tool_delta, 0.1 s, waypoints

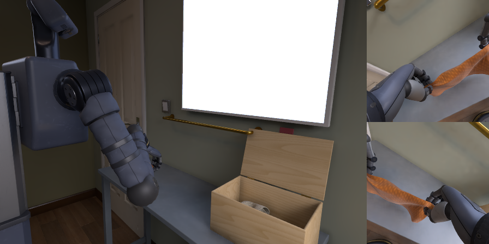R -159 378 962, -11 99 8, 74 3 68, 0, tips 15 45 121, 21 60 125, 4 60 124, -12 56 121, -27 58 109. L -291 376 1106, 7 99 -12, -74 -3 -67, 2, tips 16 -43 122, 21 -59 125, 4 -61 125, -13 -56 121, -27 -58 109. Camera 506, 0 15 99, 100 -1 0

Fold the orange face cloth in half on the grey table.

R500499500499500501500t502509496i500492497m500497499r500500500l500500500 L500500500500501501498t502489495i500509497m500503498r500500500l500500500
